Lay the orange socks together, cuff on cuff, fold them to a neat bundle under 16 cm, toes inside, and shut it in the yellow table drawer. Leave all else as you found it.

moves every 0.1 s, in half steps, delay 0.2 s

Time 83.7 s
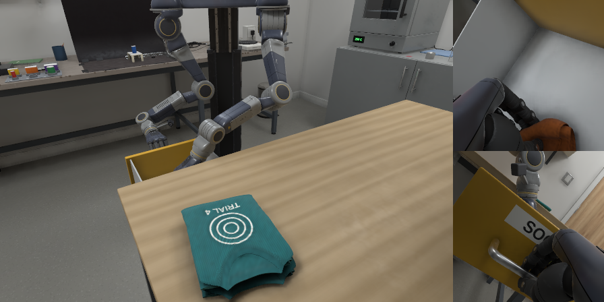C530 R431644488530579446539438431001t515540624i521555625m504556625r488559621l472557608e466594561 L457652444510599486597494524014t514477624i521450625m504447626r487451622l472448609e540584498

Lt502483497i499506498m500503498
Lt503475495i499510496m501505497
Lt503474493i498512495m501507496
Lt503475493
Li499513495m500508497
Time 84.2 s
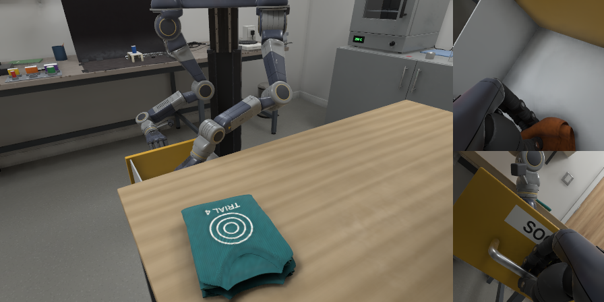C530 R431644488530579446539438431001t515540624i521555625m504556625r488559621l472557608e466594561 L457652444510599486597494524009t514473625i521451625m504449626r487452622l473451609e540584498

Lm500508497
Lt503476493
Lt502474492i495509496m501509496
Rl501499500
hold
Li497510495m501509496
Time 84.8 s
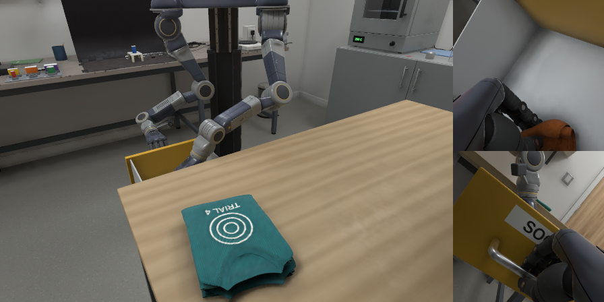C530 R431644488530579446539438431001t515540624i521556625m504556625r488559621l472557608e466594561 L457652444510599486597494524007t514473625i523454624m504450626r487452622l473451609e540584498

L500498502500500500500
L500496504
L497494508i495507497
L491480511t503473492i497508496
L485464509i498509496
L478452506500498502500
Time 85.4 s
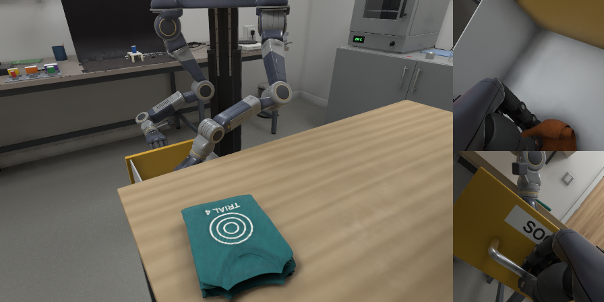C530 R431644488530579446538438431001t515540624i521555625m504556625r488559621l473557609e466594561 L456650444510599487597493524006t514473625i521454624m504450627r487452622l473451609e540584498

L474446504502496502500
Rl500499500 L470442501504492504500t502474492
L466438497507488505500
L464436497507486507500
Rl500498499 L466434497507486507500
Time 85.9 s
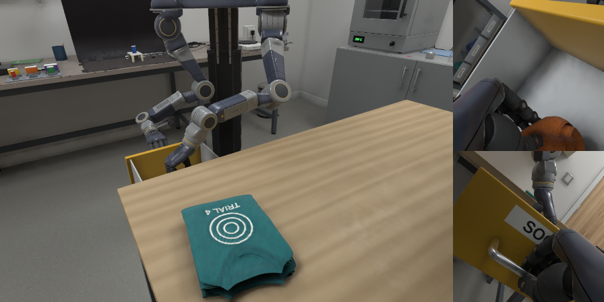C530 R431644488530579446538438431001t515540624i521555625m504556625r488559621l473557609e466594561 L449637445508599489596495529006t515472625i525452625m504450627r487452622l473451609e537580494

R504494502 L472434497507486505500m501509495
L478436498507488505500e484474477
L484436498505488506500
L488436497505488506500
L488438499504490504500
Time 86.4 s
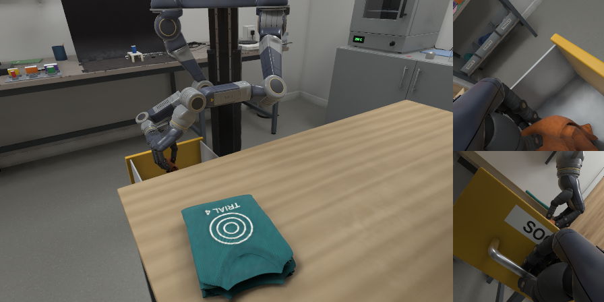C530 R431644488530579446538438431001t515540624i521555625m504556625r488559621l472557608e466594561 L440620444504600496591498540006t515472625i525452625m504450627r487452622l473451609e532574489

L490444499504490504500
L494460501504492504500
L496474502
L498486502
hold
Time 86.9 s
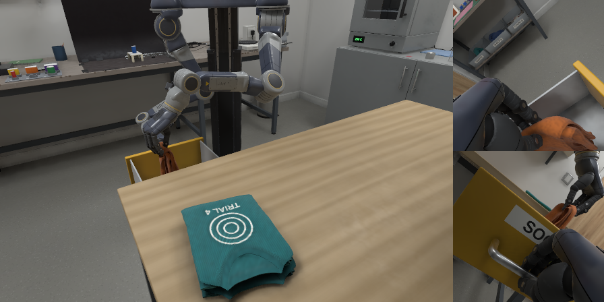C530 R431644488531579446538438431001t515540624i521555625m504556625r488559621l472557608e466594561 L437607443500600500588500548006t515472625i525452625m504450627r487452622l473451609e530571487

hold
hold
L504498502500498500500
hold
Rl501499500 L502496504
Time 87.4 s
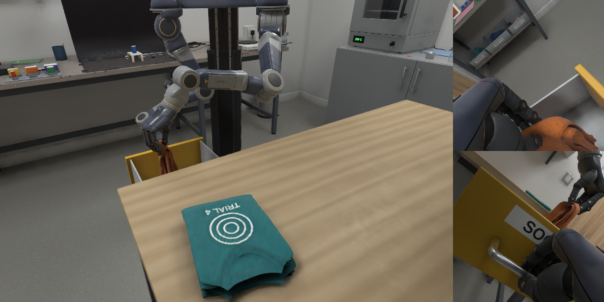C530 R431644488530579446538438431001t515540624i521555625m504556625r488559621l472557608e466594561 L437606443500600501588500548006t515472625i525452625m504450627r487452622l473451609e530570486

hold
hold
L502498502
hold
hold
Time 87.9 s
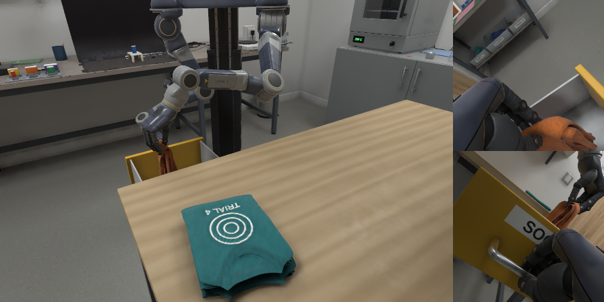C530 R431644488530579446538438431001t515540624i521555625m504556625r488559621l473557609e466594561 L437605443500600501587499549006t515472625i525452625m504450627r487452622l473451609e530570486

hold
Rl500499500
hold
hold
Rl500498499
hold
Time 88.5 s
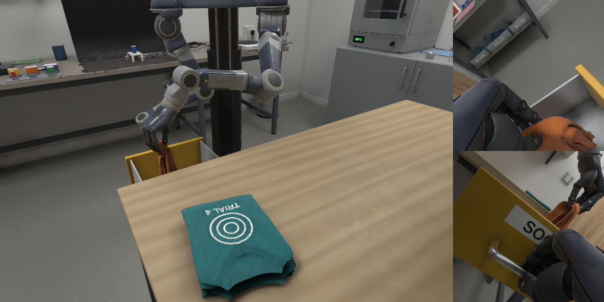C530 R431644488530579446538438431001t515540624i521555625m504556625r488559621l472557608e466594561 L437605443500600501587499549006t515472625i525452625m504450627r487452622l473451609e530570486

L498498502498500502500
L488496499497500506500
L474494496493500513500
L461492494490498517500
L461496494488498519500
Rl501499500 L468504497488498519500
L484516503491500515500
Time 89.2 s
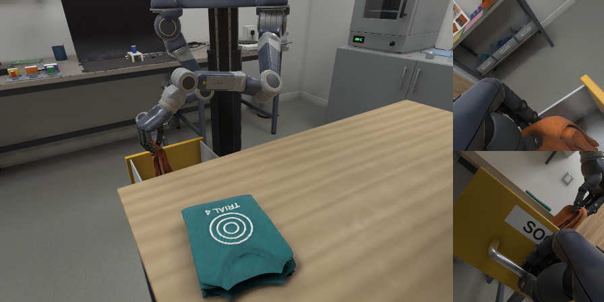C530 R431644488530579446538438431001t515540624i521555625m504556625r488559621l472557608e466594561 L429605442490599495586511549006t515472625i525452625m504450627r487452622l473451609e527572488

L505526510
Rl500499500 L526528516e527522514
L540524520e536524517
L550518523500498498500e540526520
L555510525502500498500
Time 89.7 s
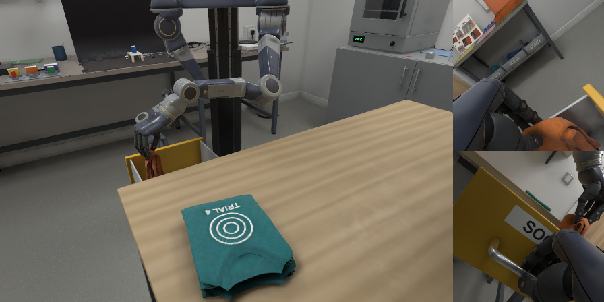C530 R431644488531579446538438431001t515540624i521555625m504556625r488559621l473557609e466594561 L428610442482598490585520548006t515471625i525452625m504450627r487452622l473451609e530576491

Rl500498500 L557510527504500496500
L557512525503500494500
L555518525503500494500
Rl501498499 L552524523505500491500
Rl501497499 L548530520505500491500
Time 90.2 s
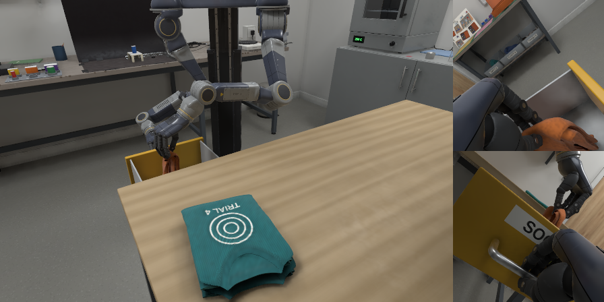C530 R431644488530579446538438431001t515540624i521555625m504556625r488559621l472557609e466594561 L443615449486599492586516549006t515472625i525452625m504450627r487452622l473451609e543585500

L546532518505500491500
Rl500498500 L544534516505500489500
L539534512505500489500
L533536511505500491500
Rl501497499 L531536511505500491500
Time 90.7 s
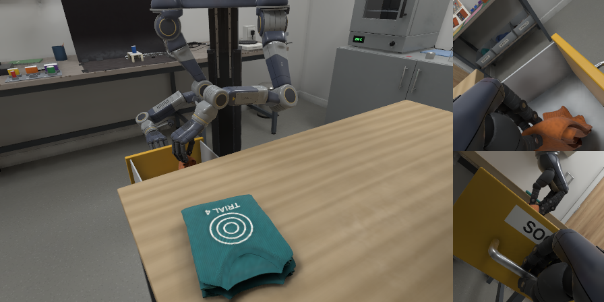C530 R431644488530579446539438431001t515540624i521555625m504556625r488559621l472557609e466594561 L455623454493600496586508550006t515472625i525452625m504450627r487452622l473451609e548589506

L525528510503500494500
L517518506502500496500
L508510503
hold
hold
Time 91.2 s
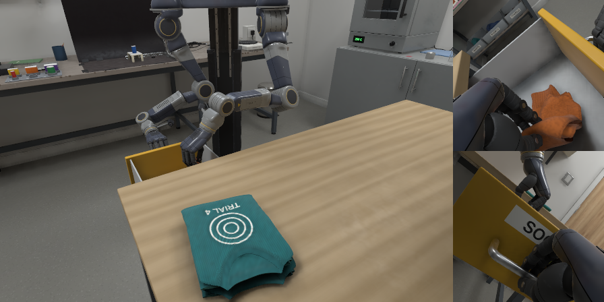C530 R431644488530579446539438431001t515540624i521555625m504556625r488559621l472556609e466594561 L462631456500600500587500550006t515472625i525452625m504450627r487452622l473451609e550591510

L502498504
Rt505518493
L496500502502502498500
L488500499503506494500
L474504498507510487500
L457506496508514483500
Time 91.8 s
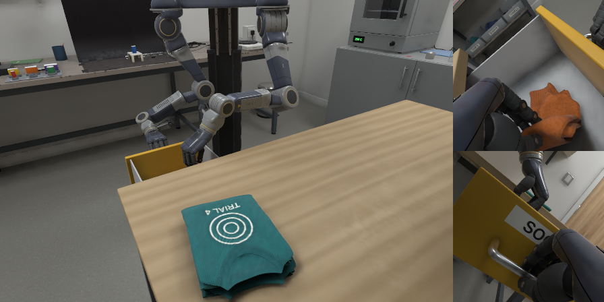C530 R431644488530579446539438431001t515540624i521555625m504556625r488559621l472556609e466594561 L462632456501600501587498549006t515472625i525452625m504450627r487452622l473451609e549590508

L447510495508518481500
L443512495508518481500
L443516495506516483500
Rt504518493 L447522497505514486500
L458526498503510490500
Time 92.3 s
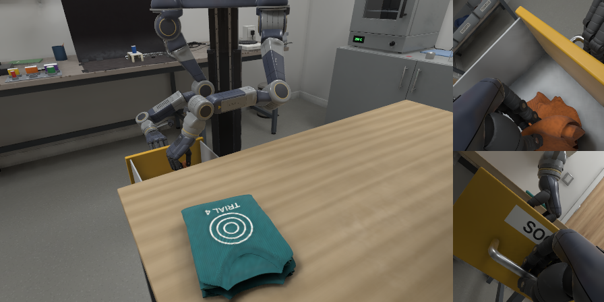C530 R431644487530579446539438431001t515540624i521555625m504556625r488559621l473556609e466594561 L450635454519598507592480535006t515472625i525452625m504450626r487452622l473451609e531578492

L470526499502508496500
L484522500500504498500
L492516501
L498508500500500500500
hold
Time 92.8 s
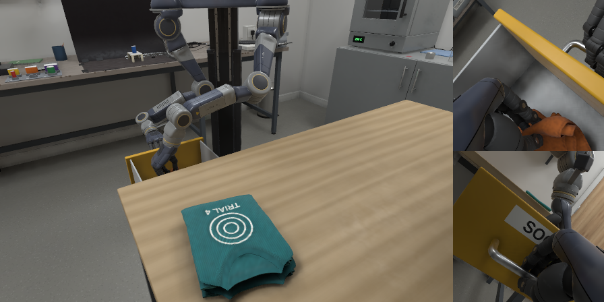C530 R431644488530579446539438432001t515540624i521555625m504556625r488559621l473556609e466594561 L441642454526596508592472527005t516472625i525452625m504450626r487452622l473451609e519573491

L502498502
hold
Lm501509496
Lt501480494i495505498m500503498r499495501l498495501
Lt500498499i497489502m499485501r499479502l496484503
Lt499515500i497470502m500473501r498469502l498468501
